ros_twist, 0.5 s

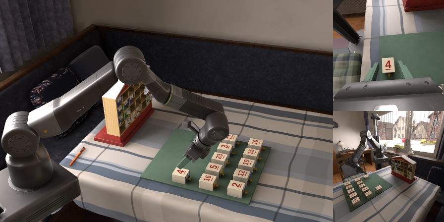R 512 -314 102, -20 55 -81, 94 35 1, 55. Base. Camera -463 -1225 1134, 60 61 -52, 69 -72 -5

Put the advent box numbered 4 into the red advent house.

twist: {linear: {x: -0.006, y: -0.011, z: -0.041}, angular: {x: 0.00, y: 0.00, z: 0.00}}
gripper: {position: 0.055}
cmd_vel: {linear: {x: 0.000, y: 0.000}, angular: {z: 0.000}}
